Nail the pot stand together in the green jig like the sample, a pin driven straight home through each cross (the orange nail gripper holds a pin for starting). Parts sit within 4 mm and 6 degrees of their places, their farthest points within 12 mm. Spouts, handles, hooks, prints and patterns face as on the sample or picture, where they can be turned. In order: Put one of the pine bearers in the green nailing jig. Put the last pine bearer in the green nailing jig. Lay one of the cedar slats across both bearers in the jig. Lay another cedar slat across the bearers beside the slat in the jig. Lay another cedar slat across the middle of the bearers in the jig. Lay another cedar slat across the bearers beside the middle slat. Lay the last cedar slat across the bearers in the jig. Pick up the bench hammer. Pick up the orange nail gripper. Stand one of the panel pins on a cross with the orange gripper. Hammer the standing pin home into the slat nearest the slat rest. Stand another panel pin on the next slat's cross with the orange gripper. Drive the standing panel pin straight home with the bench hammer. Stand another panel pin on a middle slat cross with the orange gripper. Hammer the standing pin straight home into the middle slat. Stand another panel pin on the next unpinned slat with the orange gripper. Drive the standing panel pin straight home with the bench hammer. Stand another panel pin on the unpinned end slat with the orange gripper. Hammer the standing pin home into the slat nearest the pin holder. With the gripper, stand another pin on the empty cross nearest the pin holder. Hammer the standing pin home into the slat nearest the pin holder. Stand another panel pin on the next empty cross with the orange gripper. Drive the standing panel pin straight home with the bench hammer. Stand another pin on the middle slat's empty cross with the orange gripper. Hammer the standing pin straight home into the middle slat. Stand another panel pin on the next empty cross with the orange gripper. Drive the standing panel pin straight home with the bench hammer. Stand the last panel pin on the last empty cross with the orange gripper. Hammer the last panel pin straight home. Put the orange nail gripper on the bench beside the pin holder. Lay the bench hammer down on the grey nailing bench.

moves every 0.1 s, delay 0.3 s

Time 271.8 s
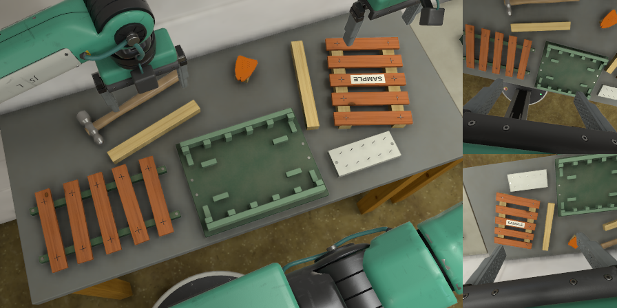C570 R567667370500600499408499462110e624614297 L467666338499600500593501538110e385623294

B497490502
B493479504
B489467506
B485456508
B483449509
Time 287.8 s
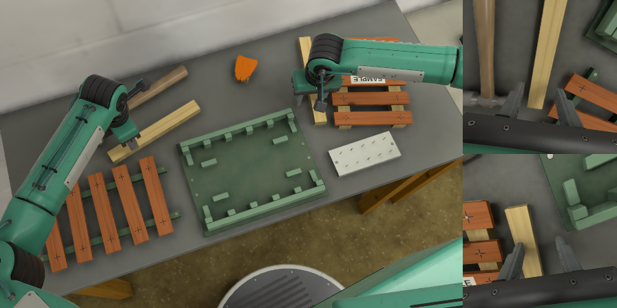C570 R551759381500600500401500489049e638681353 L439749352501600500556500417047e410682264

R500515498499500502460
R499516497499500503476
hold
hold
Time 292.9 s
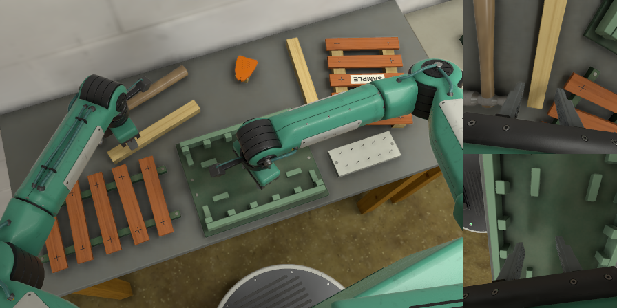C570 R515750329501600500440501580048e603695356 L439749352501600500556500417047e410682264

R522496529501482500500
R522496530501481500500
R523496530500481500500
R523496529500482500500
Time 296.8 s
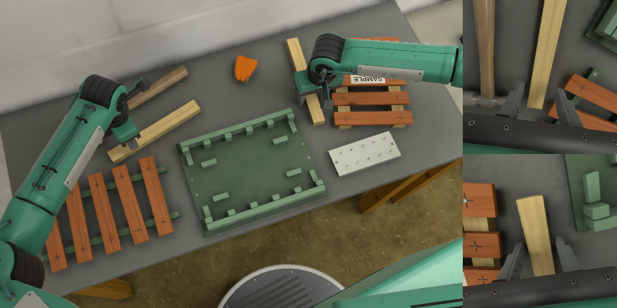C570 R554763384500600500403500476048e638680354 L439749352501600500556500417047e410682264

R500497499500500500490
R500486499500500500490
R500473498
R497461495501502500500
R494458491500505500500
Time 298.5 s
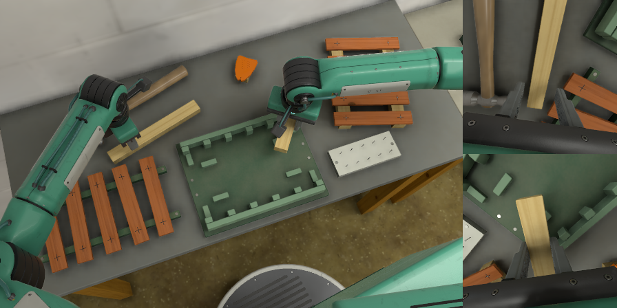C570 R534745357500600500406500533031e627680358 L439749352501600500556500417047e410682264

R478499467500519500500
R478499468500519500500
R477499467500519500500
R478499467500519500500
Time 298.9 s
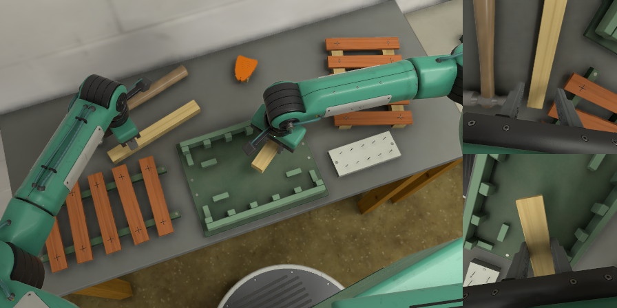C570 R525745343500600500419500559031e617685359 L439749352501600500556500417047e410682264

R478499467500519500500
R479500467500519500500
R479501469500519500500
R481504472500517500500
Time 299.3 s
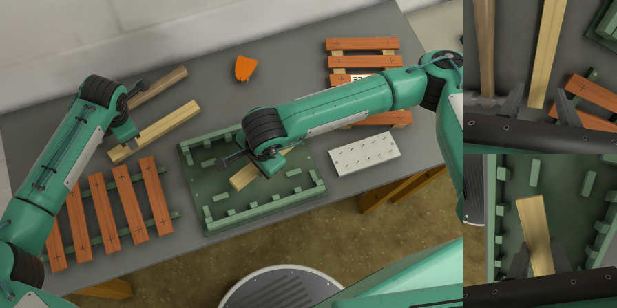C570 R515745329500600500439500579031e604691358 L439749352501600500556500417047e410682264

R488511480500511500500
R495515491500505500500
R500511497500502500500
hold
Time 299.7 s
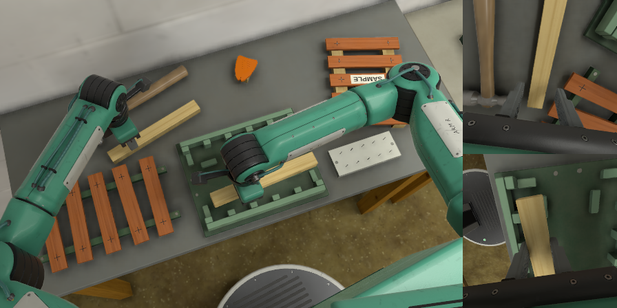C570 R506746316500600500462501593031e591698354 L439749352501600500556500417047e410682264

hold
hold
hold
hold
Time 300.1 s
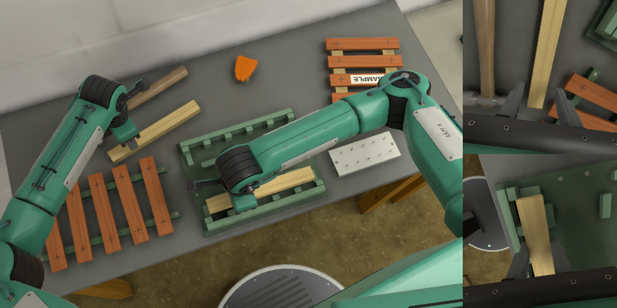C570 R505751314500600500467500594031e589701353 L439749352501600500556500417047e410682264

hold
R501499500
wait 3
R503505499
R505512499
R504516499
R502516499
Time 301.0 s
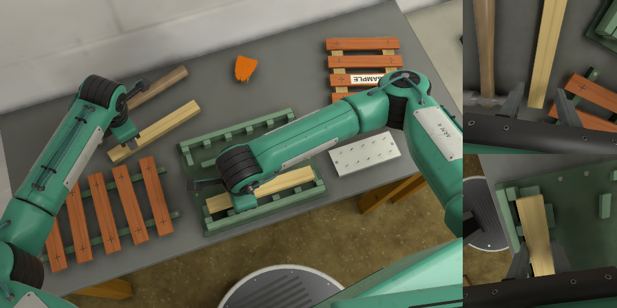C570 R505751314500600500467500594031e589701353 L439749352501600500556500417047e410682264

R501514499
R501510499
R501505499
R501502500500500500510 L501500500
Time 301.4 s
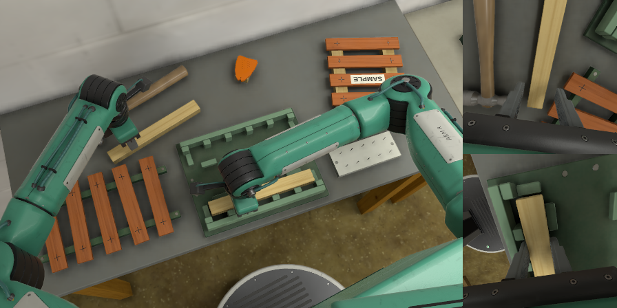C570 R506758314500600500467500594031e591703352 L439749352501600500556500417047e410682264

R501501500500500500508 L504508502500500501500
R501499500 L507516504
R501488499 L507521503
R502475500500500500509 L505522501
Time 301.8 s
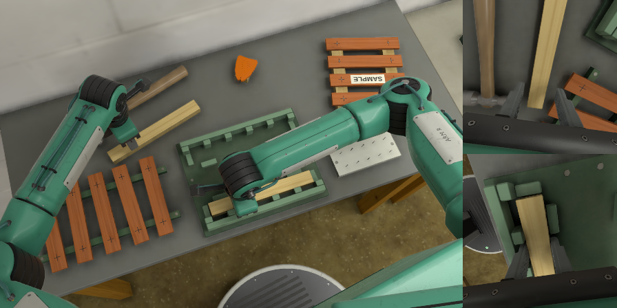C570 R506760314500600500467500594041e591704351 L439749353501600500556500417047e410682264

R505465504500500501500 L502520500
R511462511499500502500 L501517499
R522471522498500505500 L502510499
R532483532498500507500 L502503499500500501460
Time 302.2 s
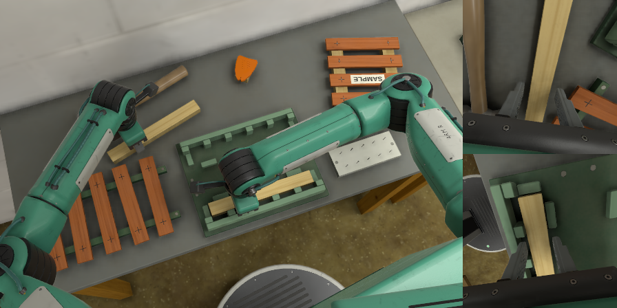C570 R506754315500600500467500594047e591702352 L441758354500600500556500417047e413686266

R537490537497500507500 L502500500500500501460
R537491538497500507500 L501497500500500500460
R536491538498500508500 L500488499500500500490
R536490537498500508500 L500477499501500500490
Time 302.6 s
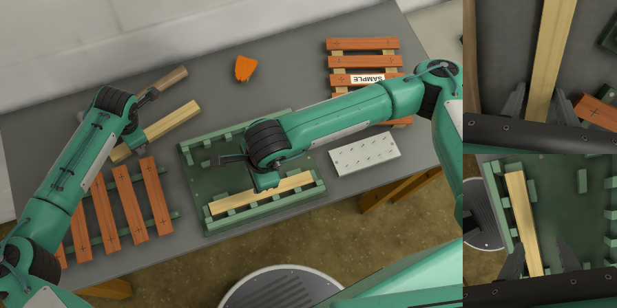C570 R516743325492600497467500594048e605696356 L441763354499600500556500417033e414689266

R536490536497500507500 L503465499501501500490e494483501
R536490537497500507500 L508459498e494479503
R536490537498500508500 L522468496500503500500e500487507
R536490538498500508500 L537483494499505499500
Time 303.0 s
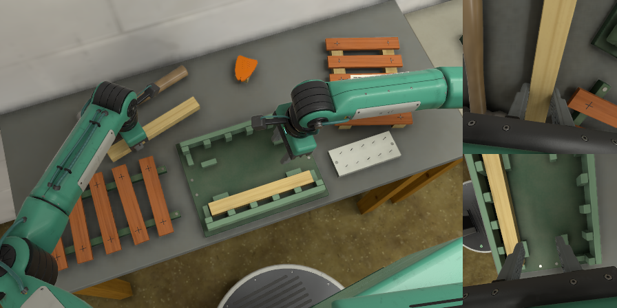C570 R531739342481598493467500594048e632689353 L442757354499600500556501417031e413687266

R536490538498500507500 L547493493499507499500
R535490537497500507500 L550497493500507499500
R535490536497500507500 L550499493500508500500
R535490536498500507500 L549499493500508500500
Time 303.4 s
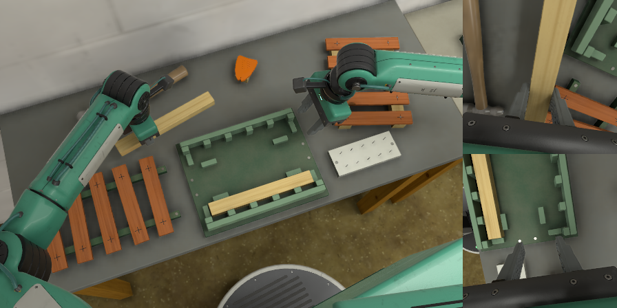C570 R546735358470595489467500594048e652681346 L453745352500600500552500414031e412682268

R534489536498500507500 L550499492500507499500
R532490533498500507500 L549499492500507499500e518503517
R525492526498500506500 L544502493500506499500e518503516
R518494518499501504500 L537506494500505499500
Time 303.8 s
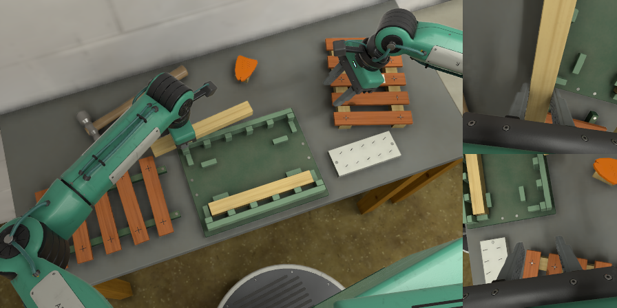C570 R562731374460590485467500594048e665675338 L474745350499600500541500409031e418684274

R509496508 L522511495500504499500
L510513497
L502509498
hold
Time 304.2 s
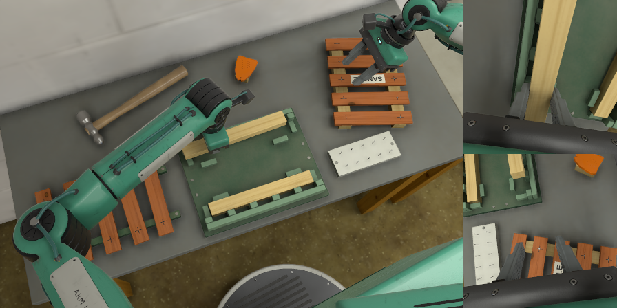C570 R572729385453587483468500595048e669673335 L492747347500600499534499406031e426686280

hold
hold
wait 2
R498499498
hold
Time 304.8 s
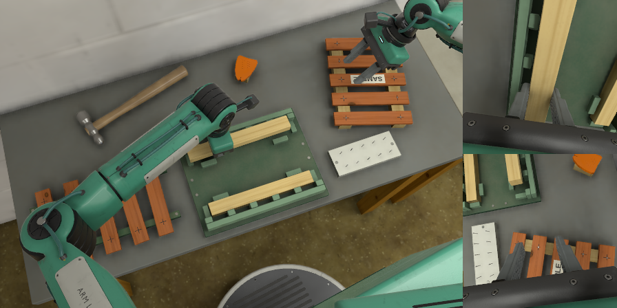C570 R572728385453587484468500595048e670672335 L493751347501600499533499405031e427688281

R499499498
hold
hold
L502504500
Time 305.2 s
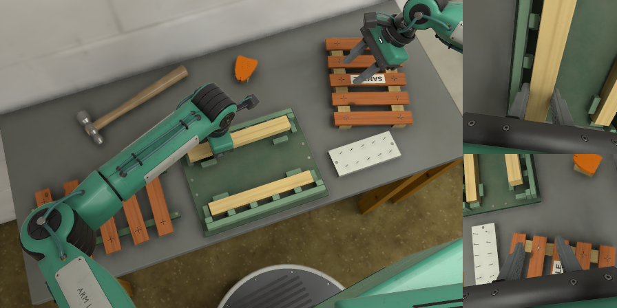C570 R571729385453587484468500595048e669673335 L493751347501600499533499405031e427688281

L505510502501501500500
L504514501
L502515499
L500514499
L500510499
L499506499
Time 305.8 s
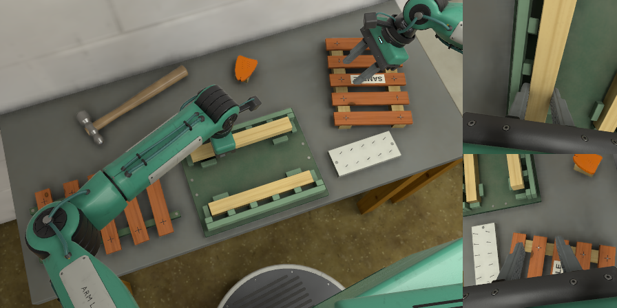C570 R572729385453587484468500595048e669673335 L495755348500600500532500405031e429690281

L498503498500500500510
L498500498499500501508
hold
hold
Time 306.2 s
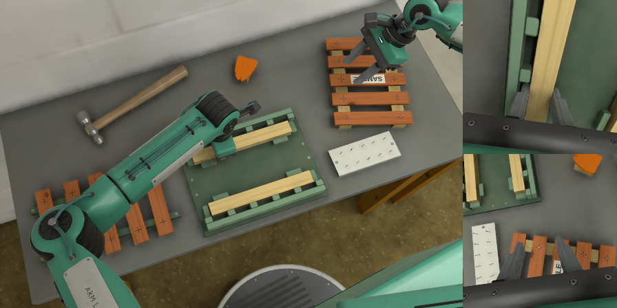C570 R572729385453587484468500595048e669673335 L495759348502600501532500405031e430693280

L500497499
L500487499
L500476499500500500511
L498467497500498500500
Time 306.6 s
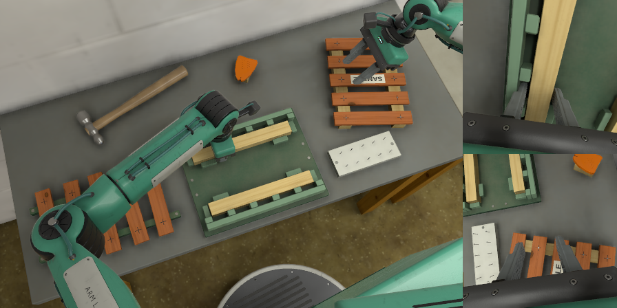C570 R571729385453587484468500595048e669673335 L495760348501600500532499405039e430693281

L494463496501494500500e491482501
L490472492501489500500
L486489486500484501500
L485498483500482500500
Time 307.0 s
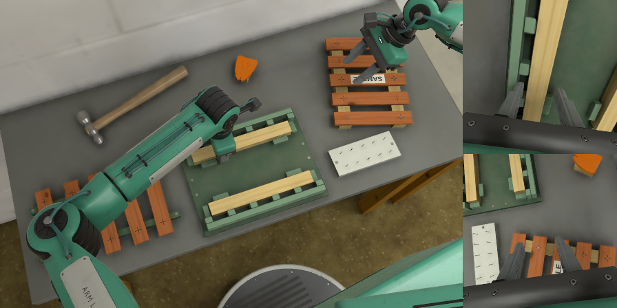C570 R571729385453587484468500595048e669673335 L495752347501600499533499406050e429689281

L484498483500481500500
L485498484500482500500
L485498484500482500500
L485498483500482500500
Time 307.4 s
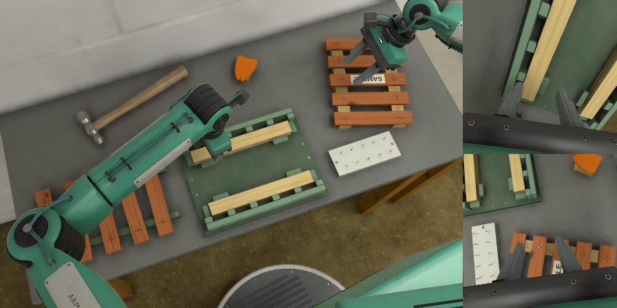C570 R571729385453587484468500595048e669672335 L490745343500600500552500415050e422686277

L485498483500482500500
L485498484500482500500
L485498484500482500500
L485498483499482500500
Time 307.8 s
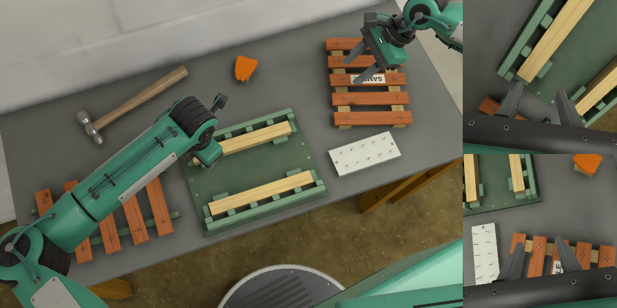C570 R571729385453587484468500595048e669672335 L483744336501600500573500432050e417688270

L485498483499482500500
L485498484500482500500e489499484
L484498484500482500500
L484498483500482500500
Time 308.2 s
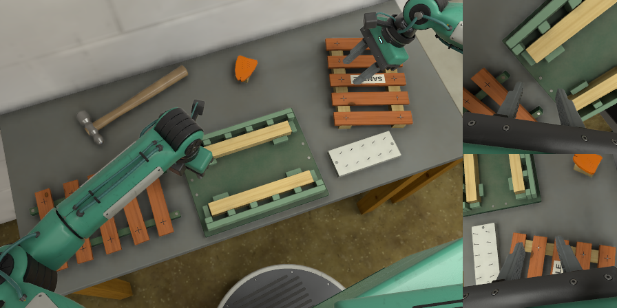C570 R571728385453587484468500595048e669672335 L476743329501600500590499457050e410690260

L485498483500482500500
L485498484500481500500
L485498484500482501500
L485498483500482501500
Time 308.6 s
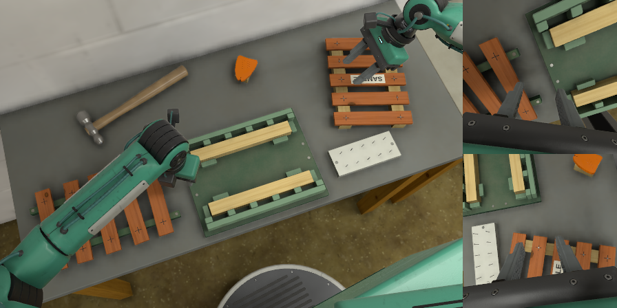C570 R571729385453587484468500595048e669673335 L470743322501600500598499483050e405690252

L485498483500482500500
L485500484499482500500
L487504485499484500500
L491510490500490500500
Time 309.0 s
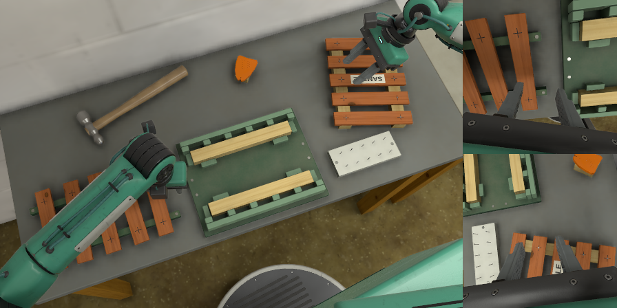C570 R571728385453587484468500595048e669673335 L464742317500600500600500506050e403690246

L495513495500495500500
L499510498
hold
L500499499
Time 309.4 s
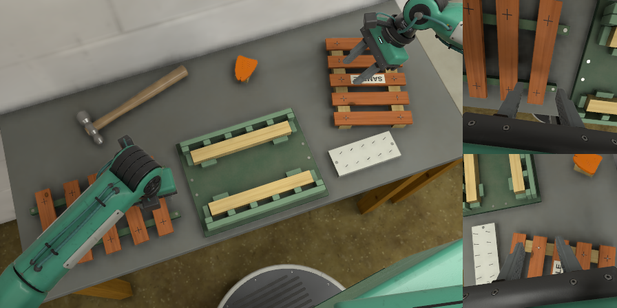C570 R571728385453587484468500595048e669673335 L459744311500600500596500528050e400691238

hold
hold
hold
L500509499501500500500
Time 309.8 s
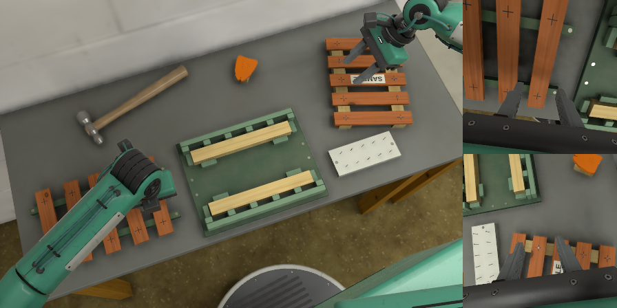C570 R571729385453587484468500595048e669673335 L458747311500600499595500530050e400692238

L500519499e502505499
L500524498
L501525498
L501523498
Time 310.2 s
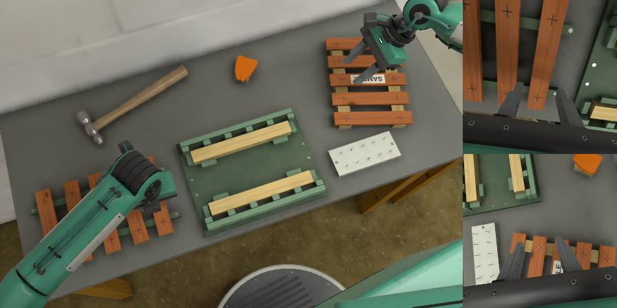C570 R571728385453587484468500595048e669673335 L459749311500600500595500530050e400692237

L500517499
L500510498
L500504499
hold
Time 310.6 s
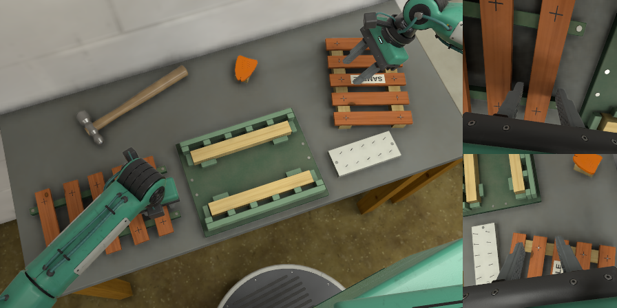C570 R571728385453587484468500595048e669672335 L459759311500600500595500530050e402696237

hold
L499499498500500500460
L499499498500500500460
L500499499500500500460
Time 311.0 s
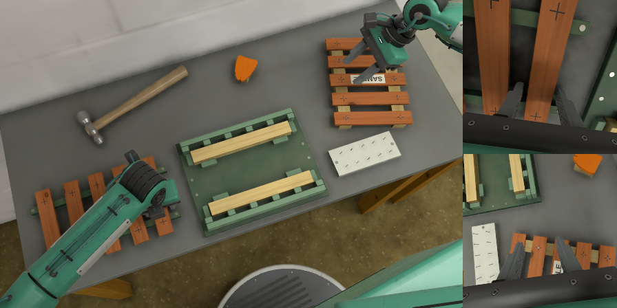C570 R571728385453587484468500595048e669672335 L459761311500600500595500530050e402697237

L500499499500500500490
L500497499500500500490
L500488499501500500490
L501477499
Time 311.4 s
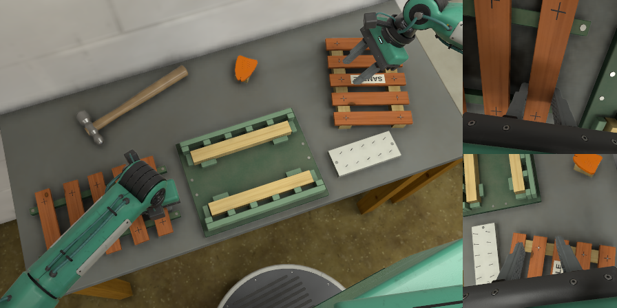C570 R571728385453587484468500595048e669672335 L459761311500600500595500530035e402697236

L504467500
L511463503
L527474508e508496527
L541488512e517504537
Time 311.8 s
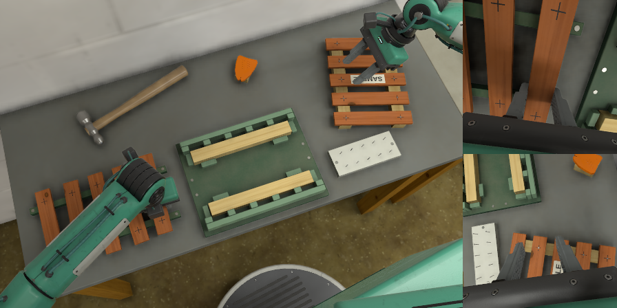C570 R571728385453587484468500595048e669672335 L459755311500600501595500530035e402695236

L547496514e523510540
L549499514500499500500e527512540
L550499513
L549499513
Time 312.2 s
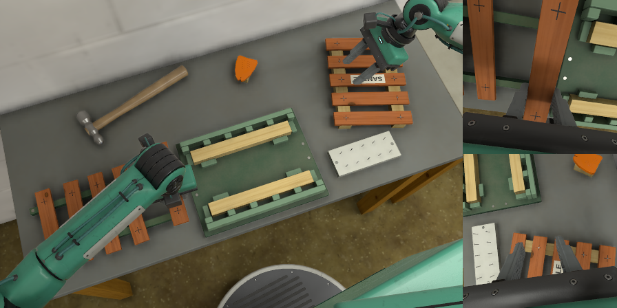C570 R571728385453587484468500595048e669673335 L472746315500600501595500530035e404694246

L549500514500500499500
L549500514
L549499514
L549499513e538503532
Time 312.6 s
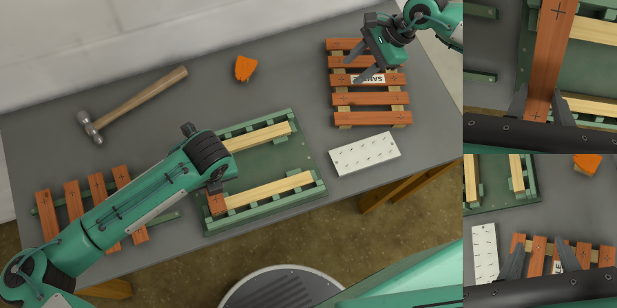C570 R571728385453587484468500595048e669673335 L493746321500600500595500531035e417699263

L549499513
L549498514
L548498514
L547499513
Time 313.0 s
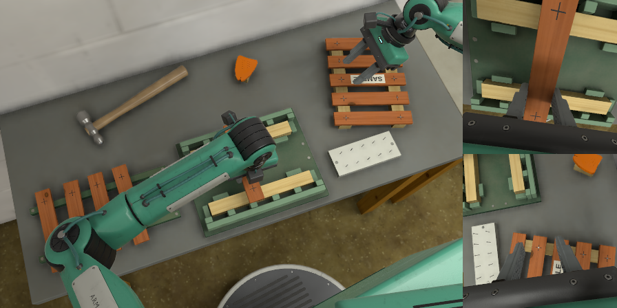C570 R571729385453587484468500595048e669673335 L514746327500600500595500531035e433702277

L544502512
L537506510500499500500
L523511505e523501508
L510514501
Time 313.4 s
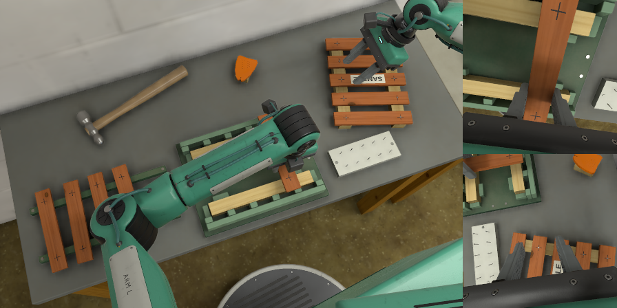C570 R572729385453587484468500595048e669673335 L535746334500600500595500531035e451703288

L501509500
L500503499
hold
hold
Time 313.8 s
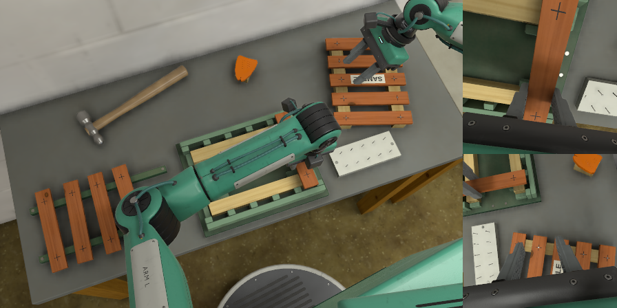C570 R572729385453587484468500595048e669673335 L544751336500600500595500532035e462704292

L499505500
L498512501500499500500
L499514500
L499511500
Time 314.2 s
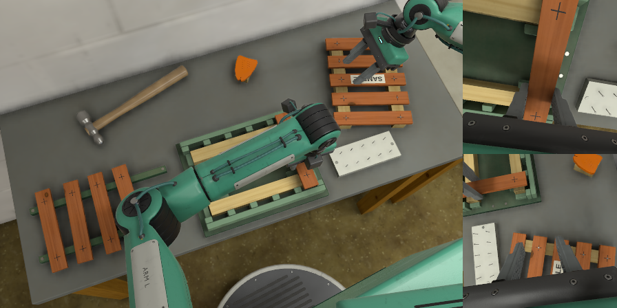C570 R572728385453587484468500595048e669673335 L544751336500600500595500532035e462704291

L500505499
L500501498501500500510
L500501498500500500507
L499498499
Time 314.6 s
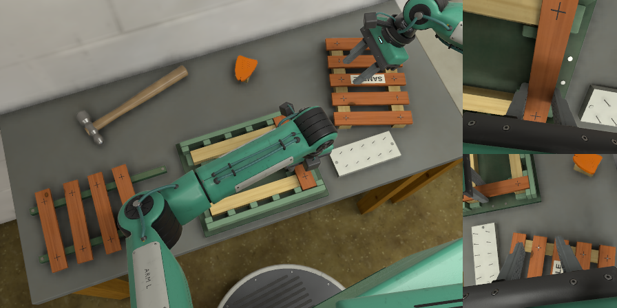C570 R571728385453587484468500595048e669673335 L544757337500600500595500532035e462706290

L499487499
L499476498500500500508
L494467497
L485464495
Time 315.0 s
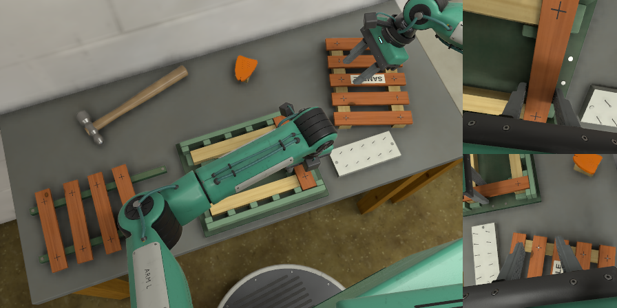C570 R572729385453587484468500595048e669673335 L543757337500600500595500532042e462707290

L470475490e471490495
L457490485e460495486
L449498483
L448500483500499500500
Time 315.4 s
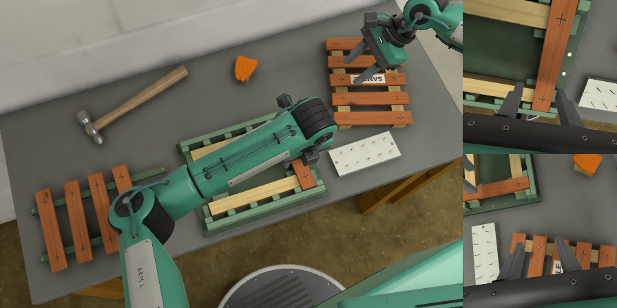C570 R572729385453587484468500595048e669673335 L539743336500600500595500532050e459702291

L450500483
L450499483
L450499483
L448499482e461492468
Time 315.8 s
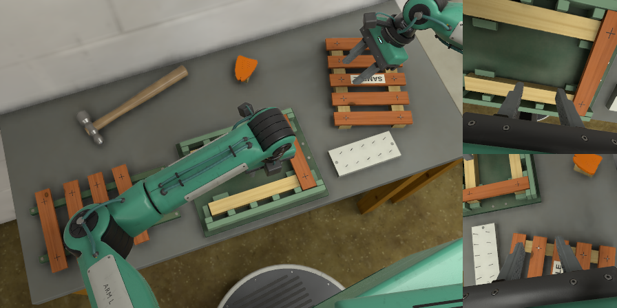C570 R571728385453587484468500595048e669673335 L518743329501600500594499533050e441702283

L449499483e462490466
L449499483e465490464
L449499483500499500500e468490463
L449499483
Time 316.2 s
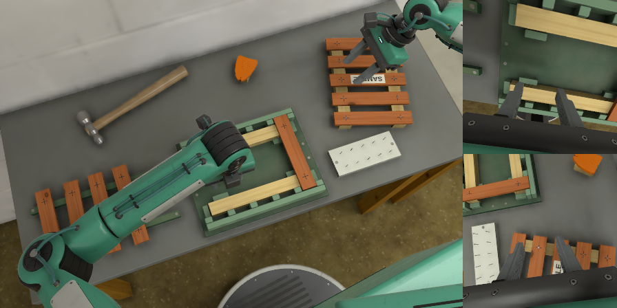C570 R571728385453587484468500595048e669673335 L496742322501600500594500533050e423700269

L449499483
L450499483
L449499482
L449500482
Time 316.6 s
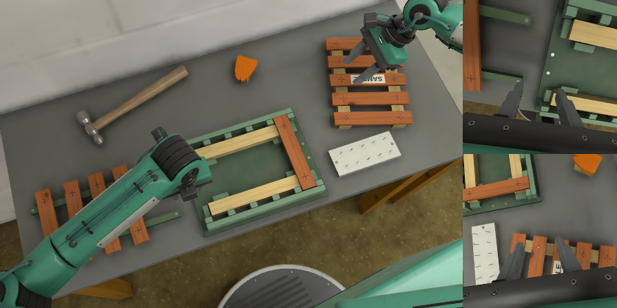C570 R571729385453587484468500595048e669673335 L475742316501600500594499534050e409695253

L452501484
L458504486500499500500e488487470
L473510491
L487513495
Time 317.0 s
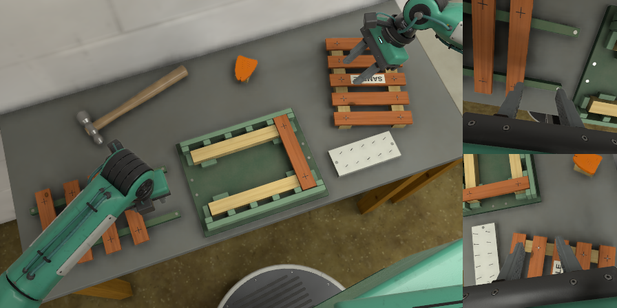C570 R571728385453587484468500595048e669672335 L453742309501600500594499534050e399690235

L497510498500500501500
hold
hold
hold
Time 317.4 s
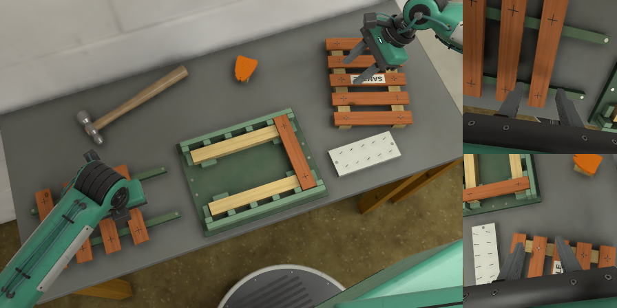C570 R571728385453587484468500595048e669673335 L443747306501600500594499535050e395687225

L501508498
L501518499
L502524499
L502524499
